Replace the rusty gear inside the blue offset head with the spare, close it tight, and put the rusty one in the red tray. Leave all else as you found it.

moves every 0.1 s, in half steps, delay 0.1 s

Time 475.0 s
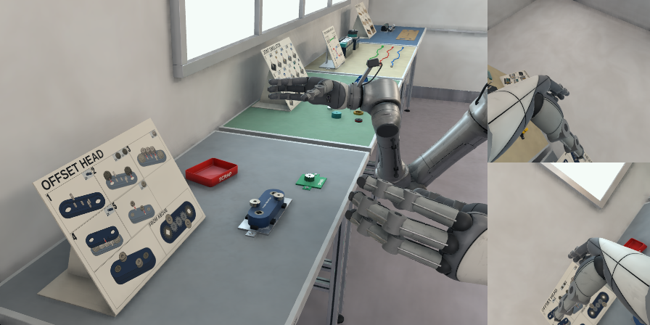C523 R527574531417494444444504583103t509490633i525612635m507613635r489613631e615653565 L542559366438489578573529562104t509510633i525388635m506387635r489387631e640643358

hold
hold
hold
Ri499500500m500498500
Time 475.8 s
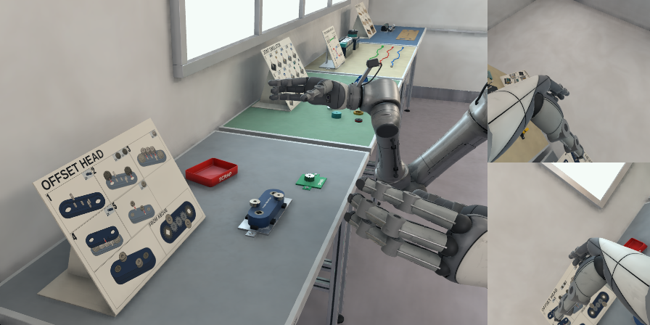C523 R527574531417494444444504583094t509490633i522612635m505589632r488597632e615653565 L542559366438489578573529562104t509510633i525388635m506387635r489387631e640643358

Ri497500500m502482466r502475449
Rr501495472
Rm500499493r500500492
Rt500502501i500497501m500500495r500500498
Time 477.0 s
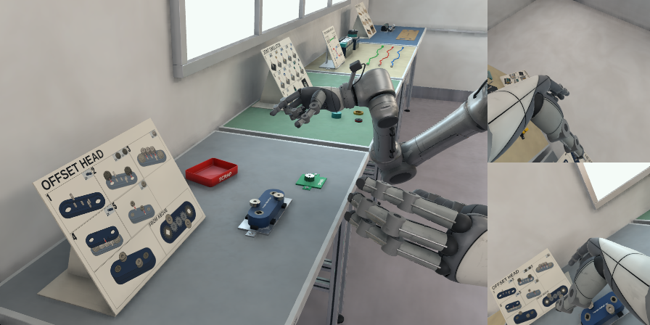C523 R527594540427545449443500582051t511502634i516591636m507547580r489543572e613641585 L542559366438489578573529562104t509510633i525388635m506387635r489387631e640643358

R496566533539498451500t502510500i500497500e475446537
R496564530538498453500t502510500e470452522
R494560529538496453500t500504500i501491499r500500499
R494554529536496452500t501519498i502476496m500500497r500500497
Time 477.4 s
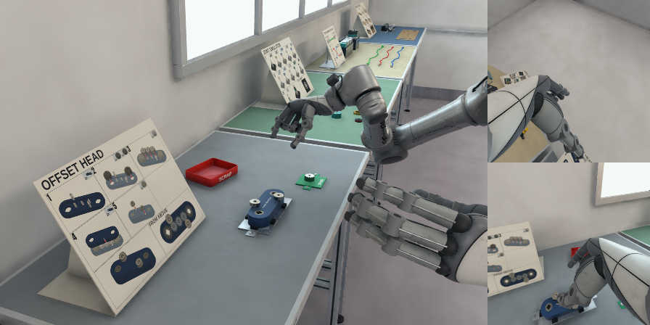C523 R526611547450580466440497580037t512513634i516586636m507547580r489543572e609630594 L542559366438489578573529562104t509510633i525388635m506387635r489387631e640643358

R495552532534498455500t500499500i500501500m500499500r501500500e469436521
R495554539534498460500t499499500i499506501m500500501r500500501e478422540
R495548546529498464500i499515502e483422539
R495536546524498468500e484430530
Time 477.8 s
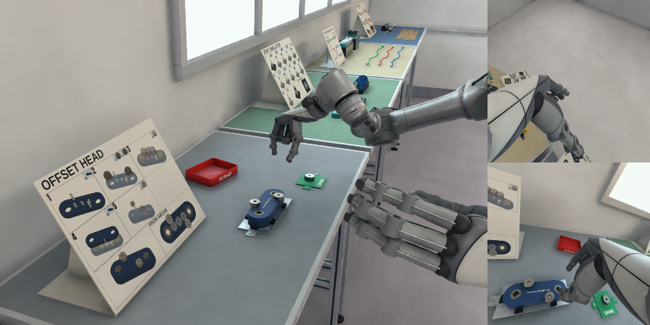C523 R526626556485599492438497578030t513517634i517581635m507547580r489543571e602613602 L542559366438489578573529562104t509510633i525388635m506387635r489387631e640643358

R498518534518498478500e487448518
R500506516508498491500e492468509
Re498478508
R503498502e499480509
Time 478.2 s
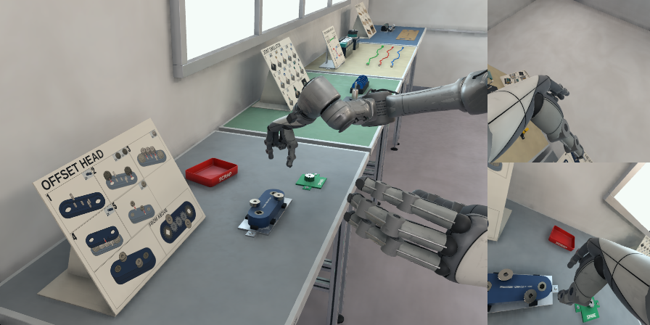C523 R525630562498600502436497577033t513516634i517585636m507547580r489544572e601606604 L542559366438489578573529562104t509510633i525388635m506387635r489387631e640643358

Re499486506
hold
hold
R502498501500500500500
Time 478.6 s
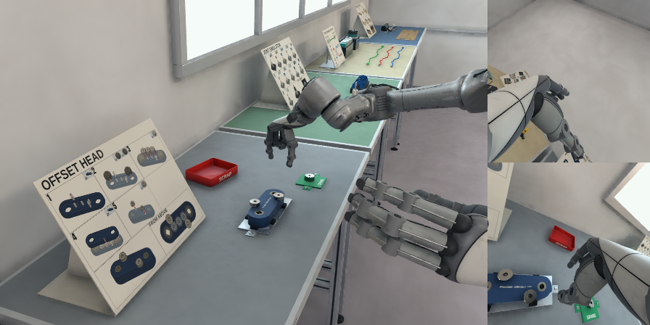C523 R525630562498600502436497577033t513516634i517585636m507547580r489544572e601603606 L542559366438489578573529562104t509510633i525388635m506387635r489387631e640643358

hold
R503498502
R506498501
hold
R503498502
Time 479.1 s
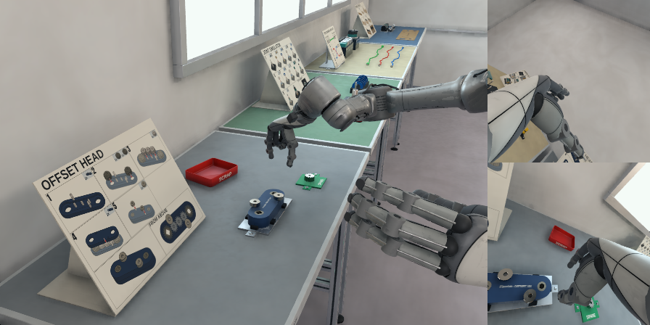C523 R526630562498600502436497577033t513516634i517585636m507547580r489544572e601603606 L542559366438489578573529562104t509510633i525388635m506387635r489387631e640643358

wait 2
R489510484500508500500t501503500i500498500e479484485
R473522463500516500500t501506500i500495500e459468471
R462534444500520500500e441458450
R453540434500524500500t501504500i500494500e434458434
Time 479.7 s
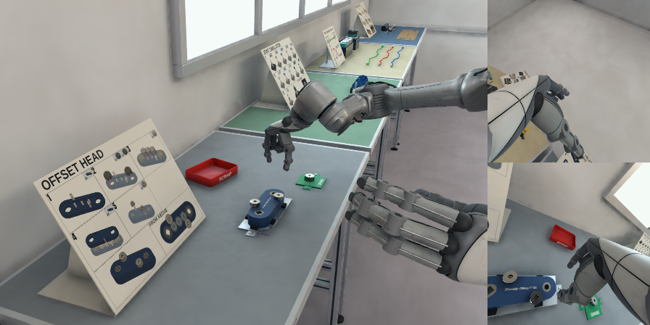C523 R523633559499600502441497581030t513519634i517583636m507547580r489544572e596600603 L542559366438489578573529562104t509510633i525388635m506387635r489387631e640643358

R452540436499526502500t501503500i500494500e433454425
R456538441499524502500t500503500e441454424
R466536451499520502500t499500500e451458430
R475534464499516502500t500507499i500491498m500500498r500500499e464470440
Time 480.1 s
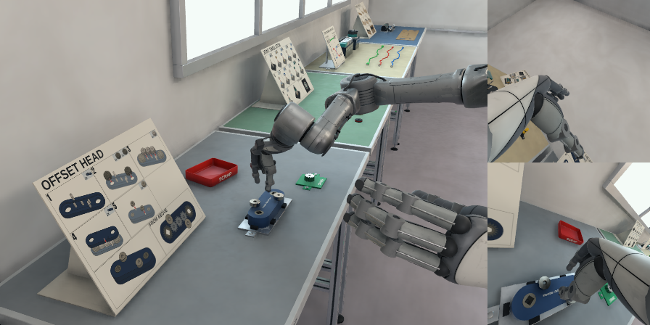C523 R512642545499600503457497590022t514524634i517577636m507547580r489544572e582590587 L542559366438489578573529562104t509510633i525388635m506387635r489387631e640643358

R488532481t500502500i499499500m500499500r501500500e481488465
R497528493499502502500i499501500m500500501e495506485
R502516501m500500501e498514492
R503506502
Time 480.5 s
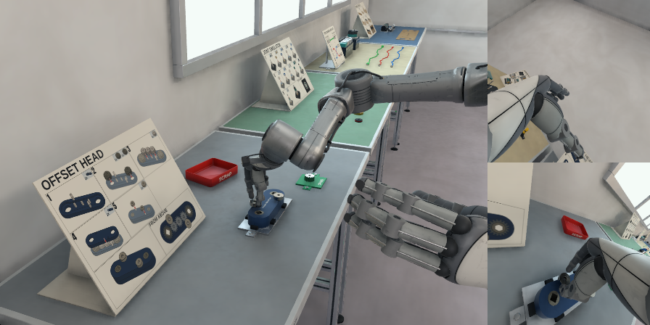C523 R508650539499600503464497593017t515527634i516574636m507547580r490544571e578587579 L542559366438489578573529562104t509510633i525388635m506387635r489387631e640643358

Rr499500500
hold
hold
hold
Rt500502500i500498500
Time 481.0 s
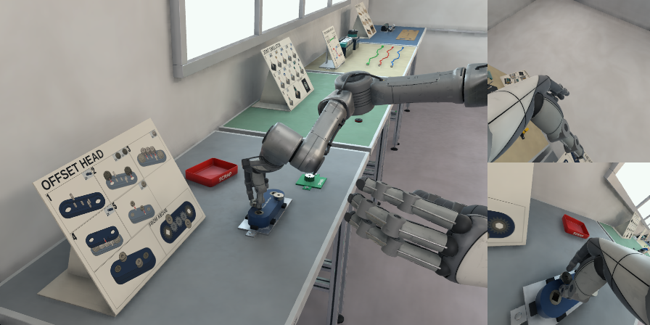C523 R508651539499600502464497593019t515526634i516575636m507547580r489543571e578588579 L542559366438489578573529562104t509510633i525388635m506387635r489387631e640643358

Rt501505500i500494500
hold
Rt500502500i500494500
Rt500499500i501494500
Rt501505499i501495499
Rt501512497i501489496m500500497r500500497
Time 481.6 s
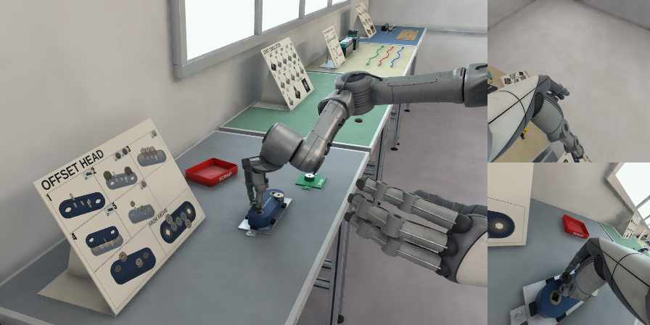C523 R508651540499600502464497593013t515528634i517569636m507547580r489543571e578588580 L542559366438489578573529562104t509510633i525388635m506387635r489387631e640643358

Rt502519495i502484494
R503498499500494500500t502519495m500500496r500500497
R503496499500464500500t502519495i503484495m500500497r500500497
R501496498500432500500t502518495m500500497r500500497
R502496501500410500500t502517495m500500497r500500497e535472573
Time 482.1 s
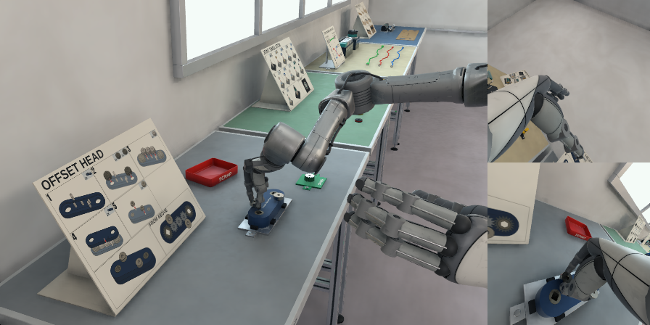C523 R508651539499600503447497585011t515530634i517568635m507547576r489544567e581586586 L542559366438489578573529562104t509510633i525388635m506387635r489387631e640643358

R503498502497398501500t501517495m500500497r500501497
R503498502497400501500t501517495m500500497r500501497e546474575
R503496502497416501500t501517495m500500497r500501497
R502496501497450501500t501517496m500500497r500501497
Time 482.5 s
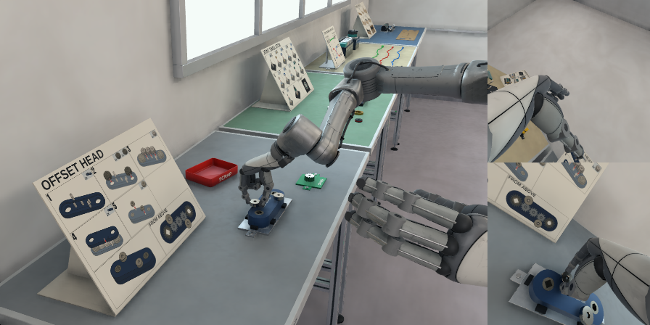C523 R508651539498600502407497536010t515531634i517568635m507547572r489544564e588581598 L542559366438489578573529562104t509510633i525388635m506387635r489387631e640643358

Rt501517495m500500497
Rt502517495m500501497r500501498
Rt502517495r500501499
Rt501513496i501488496
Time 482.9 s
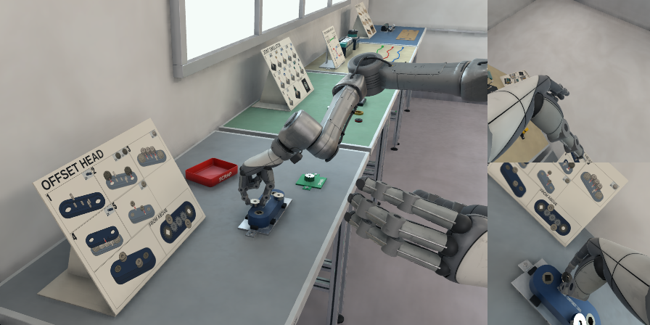C523 R508651539498600501401498515011t515531634i517568635m507548569r489545561e591580602 L542559366438489578573529562104t509510633i525388635m506387635r489387631e640643358

Rt500504499i500496499m500500501
R501498503500502500500t500499500i500501500m500499501r500499501
hold
hold
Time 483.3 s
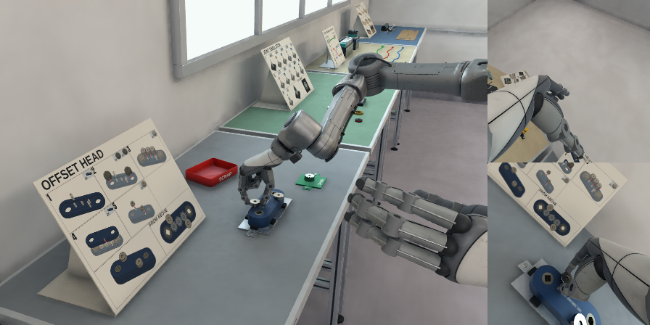C523 R508651539498600500401498516014t515528634i517569635m507547569r489545561e591580602 L542559366438489578573529562104t509510633i525388635m506387635r489387631e640643358

R503498502t500500499i500501500
R505498503t499498500i500503500
R517498510i500504500
R527498514i500502500
R521498489500502500500
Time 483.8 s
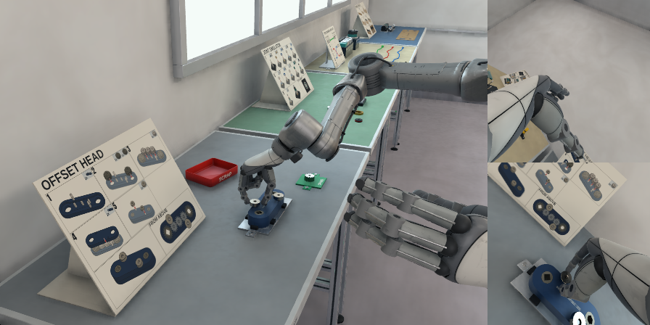C523 R510650540498600501401498516018t515526634i517575636m507547569r489545561e593580604 L542559366438489578573529562104t509510633i525388635m506387635r489387631e640643358

R504498463t500501500i501496499
R479500469500502500500i501493499
R462500498500504500500i502491499e481496477
R471496532i500497500m500500503r500500502
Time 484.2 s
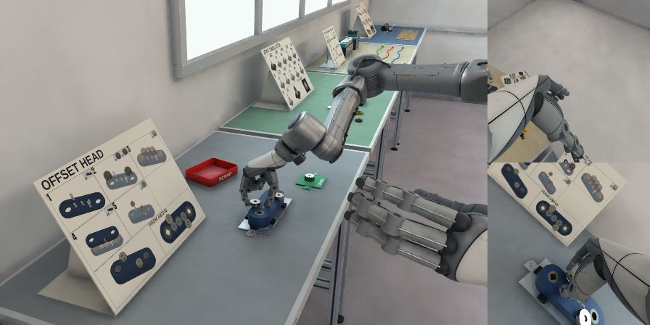C523 R508651536498600501402498518017t515527634i517573635m507547569r489545561e589581599 L542559366438489578573529562104t509510633i525388635m506387635r489387631e640643358

R499496548499502502500i500501500m500499506r500499505
R527498537499504502500t501505499
R543500503500504500500t501508499i499502500m500500502
R531498468500504500500t500503499m500500502r500499503
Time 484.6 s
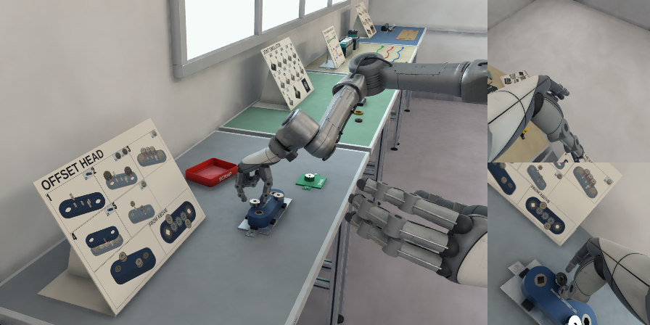C523 R508650542497600500402497520018t514525634i517573635m507546574r489544565e592580603 L542559366438489578573529562104t509510633i525388635m506387635r489387631e640643358

R506498452m500500502r500499503e475504468
R478498468500502500500t500499500e471498463
R462498500500502500500i502493499m500500502
R475498534500502500500i501498500m500500502r500500501
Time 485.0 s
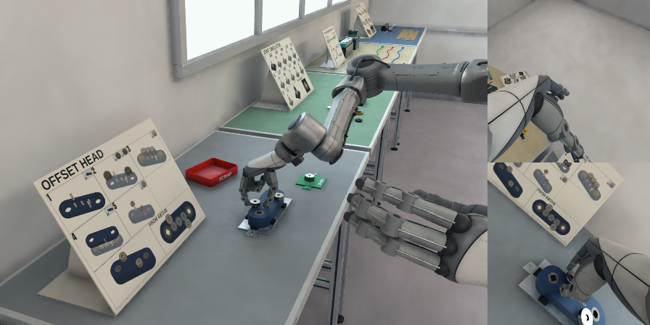C523 R509650536497600501403497523016t515528634i516576636m507546576r489543568e589581599 L542559366438489578573529562104t509510633i525388635m506387635r489387631e640643358

R502498550500504500500m500500502r500500502
R528498535t501505500m500501502
R542498500499502502500t501507500i499500500
R530498467500504500500m500501502e489504487
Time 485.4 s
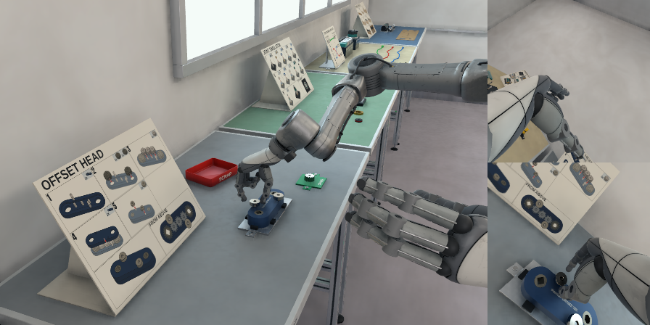C523 R508650542498600501403498525018t514525634i517574636m507546578r489543570e591581602 L542559366438489578573529562104t509510633i525388635m506387635r489387631e640643358

R504498451t500500499e475500468
R475500468500502500500t500499499e472500465
R461498502500502500500t500499500i502493499
R477496538500504500500i501497499
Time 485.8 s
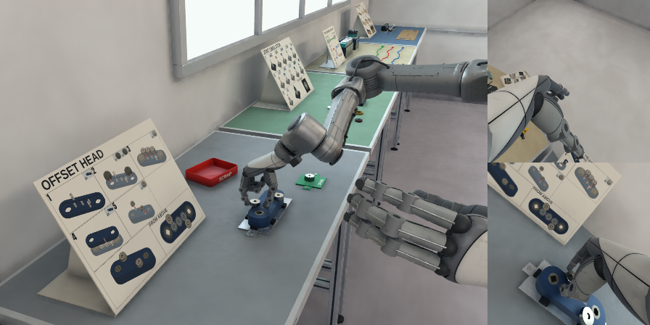C523 R508651536497600501404497528017t515528634i516576636m507547580r489543571e588581598 L542559366438489578573529562104t509510633i525388635m506387635r489387631e640643358

R505498550i500499500r500500501
R530500532499504502500 L504496505
R542500500t501507499i499501500
R528498465500502500500e488498486
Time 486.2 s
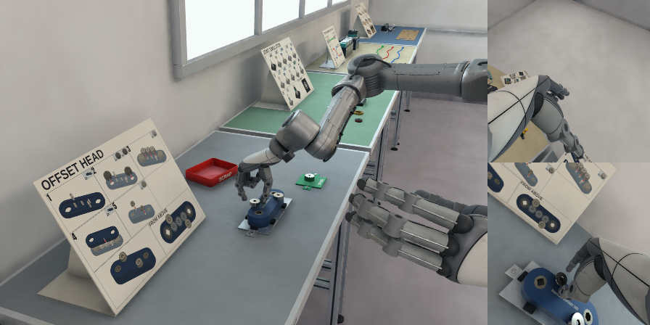C523 R509650542497600500405497531018t515526634i516574636m507547580r489543571e591582602 L542559367438489578573529562104t509510633i525388635m506387635r489387631e640643358

R501498452501504498500t500501500e472502465
R474498470i501496500e474502466
R462498505500502500500t500499500i502493499e485502479
R479496539i501497500e505496508
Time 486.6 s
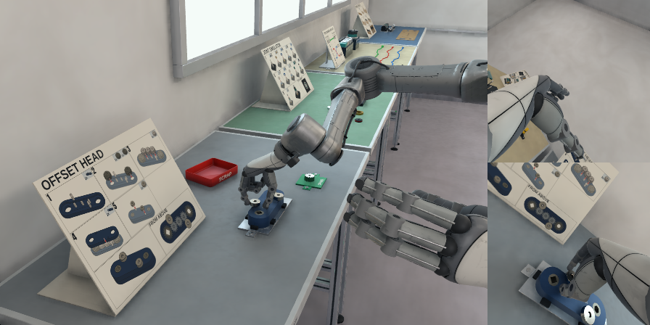C523 R507650536498600501406498533017t515528634i516575636m507547580r489543571e587581597 L542560366438489578573529562104t509510633i525388635m506387635r489387631e640643358

R507498551499504502500i500499500
R531498533
R542498497500504500500t501507499
R525500463t501503500
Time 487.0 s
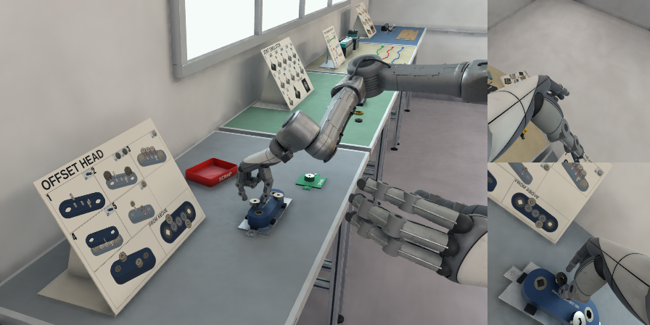C523 R508650543497600500406497535019t514525634i516574635m507547580r489543571e590581601 L542559366438489578573529562104t509510633i525388635m506387635r489387631e640643358

R499498452500502500500t500501500
R474498470500502500500e476500467
R463498508t500499500i501494499e483494478
R481498540500504500500e505492508
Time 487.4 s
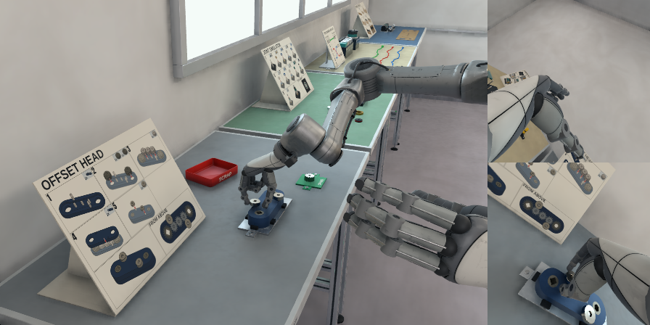C523 R507650536498600501407498537017t515528634i516575636m507547580r489543571e586582596 L542560366438489578573529562104t509510633i525388635m506387635r489387631e640643358

R509498550
R532498531502504501500i500501500
R543500498t501507499
R532500486500502500500
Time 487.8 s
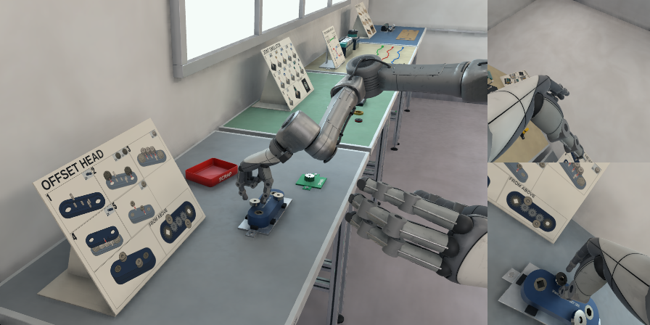C523 R508650543498600501408498539019t514525634i516574635m507547580r489543571e589581600 L542559366438489578573529562104t509510633i525388635m506387635r489387631e640643358

Rt500501500
R504498498i500498500
hold
R502498497
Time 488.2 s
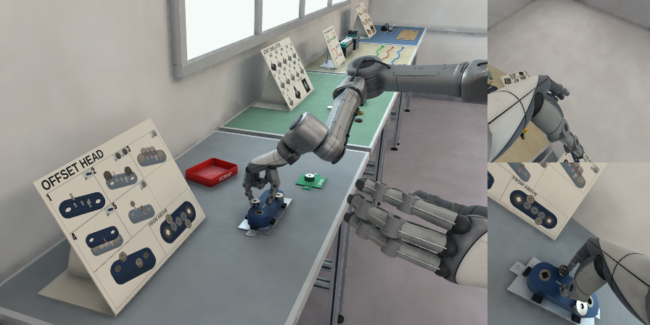C523 R512650541498600501409497540018t515528634i516576636m507547580r489543571e590582601 L542559366438489578573529562104t509510633i525388635m506387635r489387631e640643358

R497498475i500496499
R487498459500502500500
R471498475i502493499
R463498508500502500500i502491499e489498484
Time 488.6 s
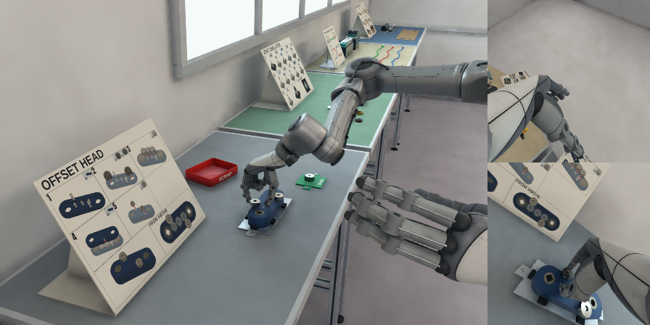C523 R510650537498600501409498541019t515528634i515579636m507547580r489543571e587582597 L542559366438489578573529562104t509510633i525388635m506387635r489387631e640643358

R481496540499504502500i501497500e507492511
R511496551i500501500e521492531
R533498530
R541500494500504500500t501507499i499502500
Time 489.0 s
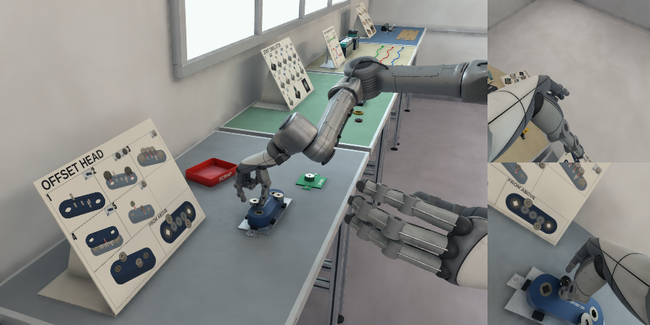C523 R506650541498600501410498543021t514522635i517572635m507547580r489543571e588581598 L542559366438489578573529562104t509510633i525388635m506387635r489387631e640643358

R521500461t500502500
R494498452500502500500
R472498476500502500500
R463498510500502500500i502493500e489494484
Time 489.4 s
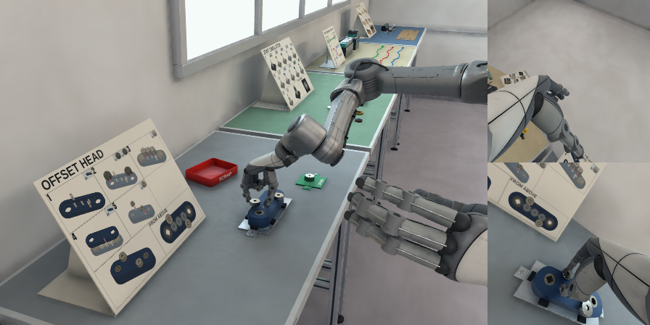C523 R510650537498600501411497545019t515528634i515580636m507547580r489543571e586583596 L542559366438489578573529562104t509510633i525388635m506387635r489387631e640643358

R482496541500502500500i501497500
R512496549500504500500i500499500
R536498529
R542500493499502502500t501507499
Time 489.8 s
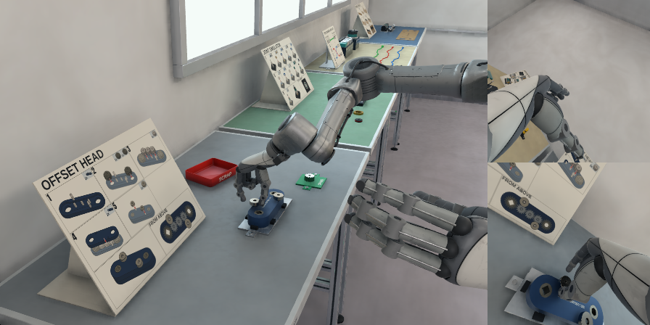C523 R506650541498600501412498547022t514522635i517573635m507547580r489543571e587582597 L542559366438489578573529562104t509510633i525388635m506387635r489387631e640643358

R519500460500502500500t501503499
R492498451500504500500t500501500e471500459
R471498475t500499500
R464498513500502500500i501494499
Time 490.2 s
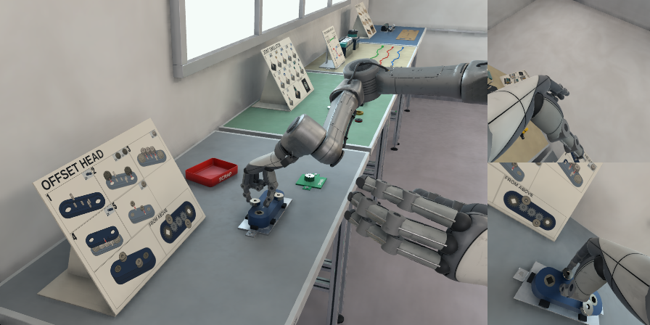C523 R510650537498600501413497549018t515528634i515579636m507547580r489543571e586583595 L542559366438489578573529562104t509510633i525388635m506387635r489387631e640643358

R486498543
R515498549500502500500
R536498526500504500500
R540498489499504502500t501506499
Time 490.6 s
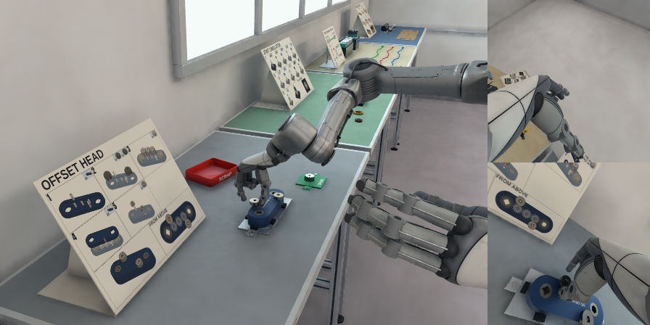C523 R508650543498600501414498551020t514524634i516574635m507547580r489543571e588583598 L542559366438489578573529562104t509510633i525388635m506387635r489387631e640643358

R518498459i500501500e482500475
R490498452500502500500t500501500
R470498477501502498500i501496500
R465498516500502500500i501493499
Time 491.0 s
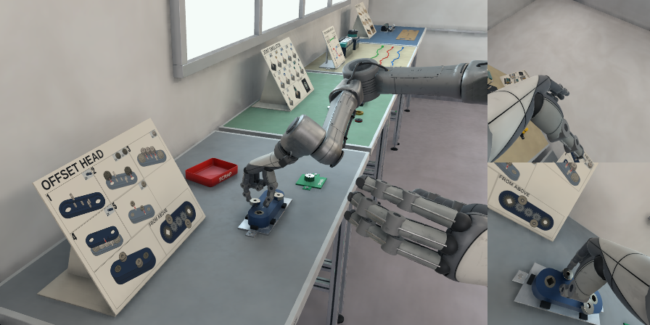C523 R510650536498600501415497553019t515528634i515580636m507547580r489543571e585583594 L542559366438489578573529562104t509510633i525388635m506387635r489387631e640643358

R487496544499502502500i500497500
R518498551499504502500i500499500
R537500525e516498524
R539500486500502500500t501506499e500500500
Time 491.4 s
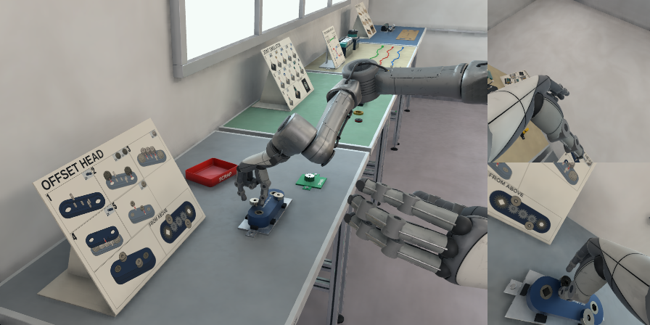C523 R508650543498600501416497555020t514524635i516574635m507547580r489543571e587583597 L542559366438489578573529562104t509510633i525388635m506387635r489387631e640643358

R516498458501502498500e482502472
R488498455501504498500e472504457
R470498480t500499500e481502470
R466498517500502500500i501493499e493500489
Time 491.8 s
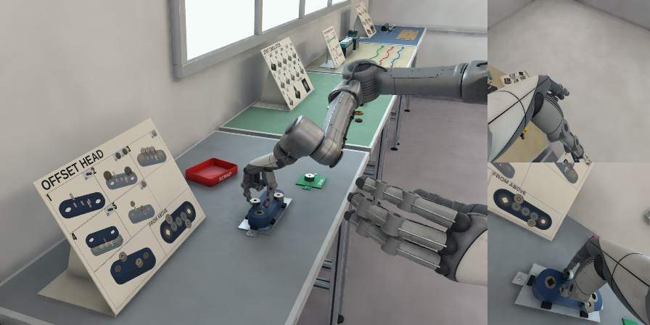C523 R509650535498600502418498557018t515528634i516577636m507547580r489543571e583583591 L542560366438489578573529562104t509510633i525388635m506387635r489387631e640643358

R489496545499502502500i500498500e512498519
R518498548499502502500e521496534
R536498522499504502500t501505500i500501500
R540498484500504500500t501507500
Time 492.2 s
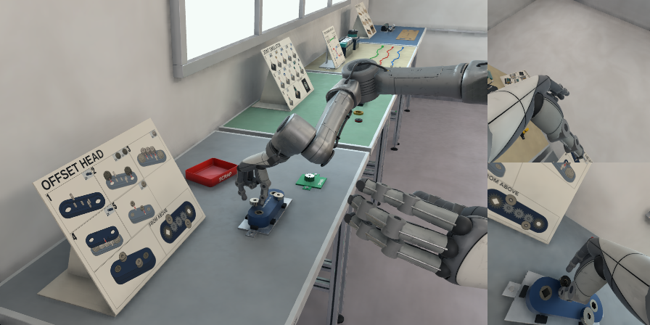C523 R507650542498600501418498558022t514522634i516574636m507547580r489543571e586582595 L542559366438489578573529562104t509510633i525388635m506387635r489387631e640643358

R516498458t501503500
R486498454500502500500t500501500
R468498480500502500500t500499500
R466498517500502500500i501493499e491492488
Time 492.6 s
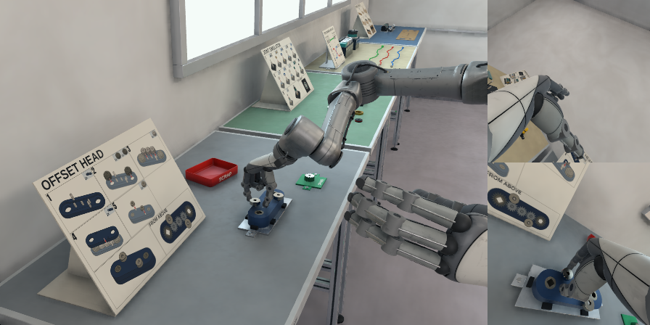C523 R509650536498600501420498560019t515528634i515580636m507547580r489543571e584584592 L542559366438489578573529562104t509510633i525388635m506387635r489387631e640643358

R490498543500502500500
R520498547499504502500i500499500
R539498521
R541498487500502500500t501506499
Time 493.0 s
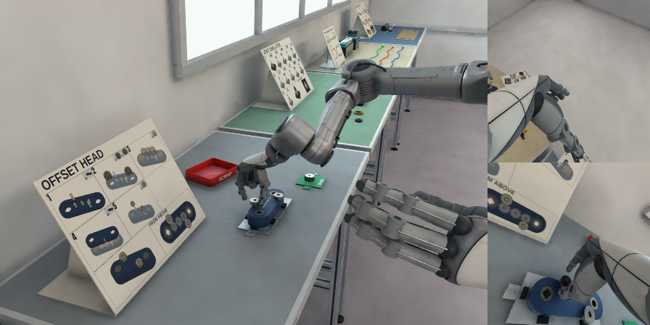C523 R507650542498600501421498562022t514522635i517573635m507547580r489543571e585583594 L542559366438489578573529562104t509510633i525388635m506387635r489387631e640643358

R527500479
Rt500501500
R504498498500500500500
hold
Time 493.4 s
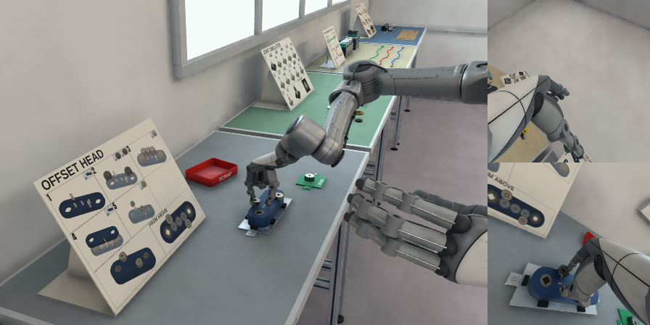C523 R512650540498600502422497563018t515528634i516577636m507547580r489543571e586584595 L542559366438489578573529562104t509510633i525388635m506387635r489387631e640643358

R502500497i500496499
R490500478
R478498463500498500500i501495499
R466498482500496500500e483494474
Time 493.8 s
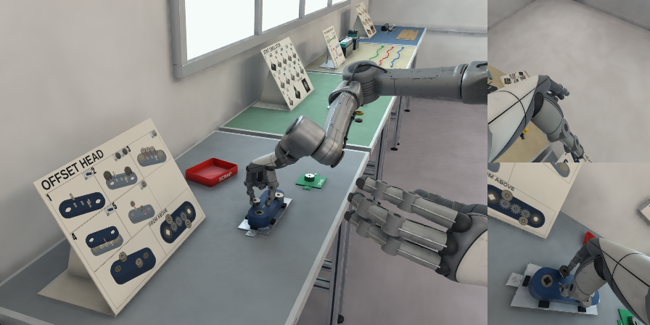C523 R511650539498600502422497563019t515528634i515578636m507547580r489543571e585584593 L542559366438489578573529562104t509510633i525388635m506387635r489387631e640643358

R466498517500496500500i502491499
R489496545i500497500
R519498549499498502500i500501501
R539498521499498502500
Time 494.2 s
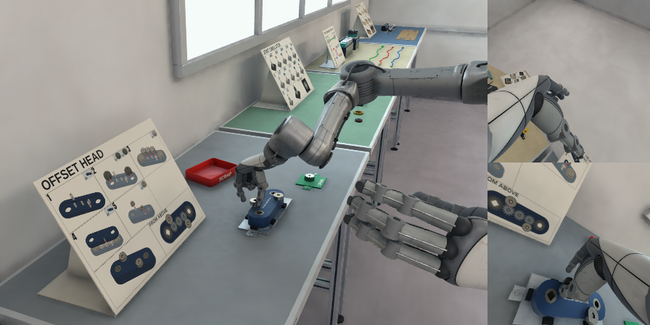C523 R505650539499600502421498561019t514524635i517571635m507547580r489543571e583583591 L542560365438489578573529562104t509510633i525388635m506387635r489387631e640643358

R540498484499496502500t501507499i499502500
R514500457t500502500e484500476
R486500454501498498500
R468498480i501495499
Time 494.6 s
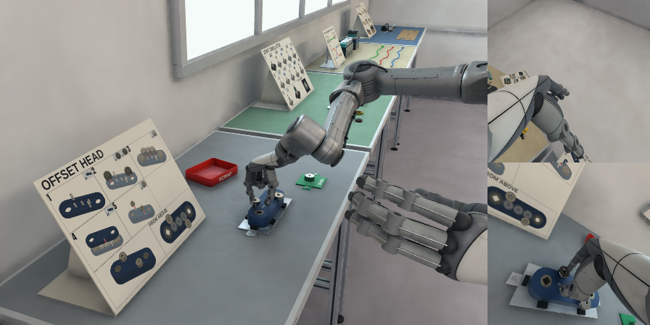C523 R510650538497600502420497560019t515528634i515580636m507547580r489543571e584583592 L542559366438489578573529562104t509510633i525388635m506387635r489387631e640643358

R466498517500496500500i502493499
R489496545i501497500
R519498549499498502500i500499500
R537498525499498502500e517498526
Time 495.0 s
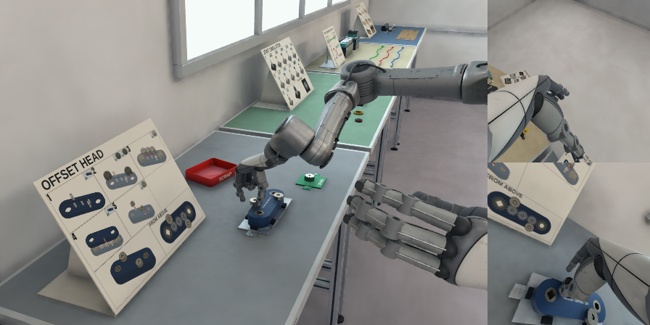C523 R506649540498600502418498558022t514522635i517574635m507547580r489543571e586583595 L542559366438489578573529562104t509510633i525388635m506387635r489387631e640643358

R539498486t501506499i499501500e502498504
R516498458500498500500i500501500e484502476
R488498455501498498500t500500499e474502461
R468498480i501495500e483498474
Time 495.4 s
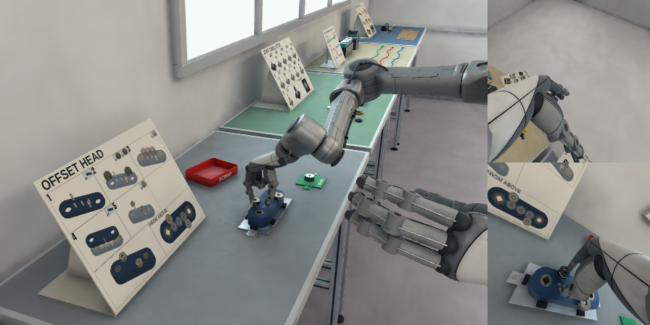C523 R511649538498600502418497557019t515528634i515580636m507547580r489543571e584583592 L542559366438489578573529562104t509510633i525388635m506387635r489387631e640643358

R465498516500496500500t500499500i501492499
R487498544i500497500
R517498550499498502500i500499500
R537498525499498502500t501504500i500501500
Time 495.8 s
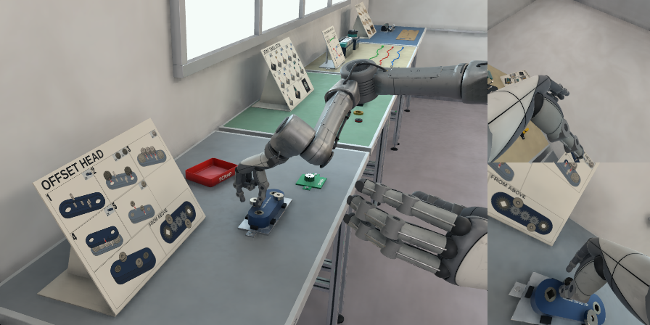C523 R505649539498600502417498555021t514523634i516573635m507547580r489543571e584582593 L542560366438489578573529562104t509510633i525388635m506387635r489387631e640643358

R541498487t501507499
R518498459500498500500t501503500e486498480
R488498455t500501500
R469498479501496498500
